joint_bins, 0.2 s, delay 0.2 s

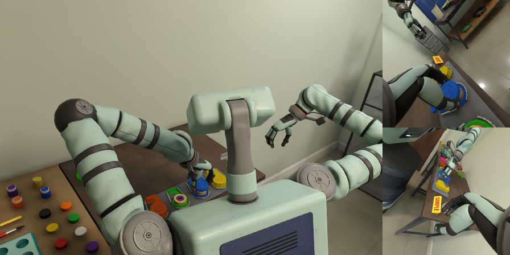R joints 141 123 -105 115 163 -96 -26, 421 -364 122, 0 0 -100, 26 97 0, 30, tips 12 18 105, 18 61 105, 3 60 106. L joints 145 50 -106 128 96 -30 44, 401 -53 46, 0 0 -100, -22 98 0, 44, tips 13 -11 104, 18 -66 105, 3 -68 105. Torso joints 76. Base. Camera -262 341 689, 78 -40 -49, -43 -90 6

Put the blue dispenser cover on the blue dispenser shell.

128 128 128 128 128 128 128 96 128 128 128 128 128 128 128 128 128 126 127 127 128 121 129 132 91 128 128 128 128 128 128 128 128 128 128 128 128 128
